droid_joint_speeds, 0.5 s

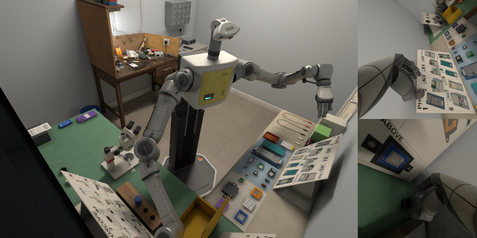R joints 38 52 -46 52 22 -50 37, 711 -681 51, -14 -46 -87, 94 -33 2, 44, tips 14 21 134, 26 81 136, 6 80 135, -11 43 71. L joints 9 68 22 130 83 -81 -18, 522 437 372, 32 15 -94, -63 77 -10, 38, tips 14 -23 134, 26 -77 135, 7 -77 135, -11 -43 71. Torso joints 792. Base. Camera 851 -702 956, -66 42 -62, 50 87 7

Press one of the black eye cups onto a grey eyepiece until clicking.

[0.00, -0.05, -0.02, -0.11, -0.02, 0.08, 0.01, 0.58, 0.000, 0.000, 0.000, 0.000, 0.000, 0.000, 0.000, 0.000, 0.000, 0.000, 0.000, 0.000, 0.00, 0.00, 0.00, 0.00, 0.00, 0.00, 0.00, 0.63, 0.000, 0.000, 0.000, 0.000, 0.000, 0.000, 0.000, 0.000, 0.000, 0.000, 0.000, 0.000, 0.000, 0.000, 0.000, 0.000]
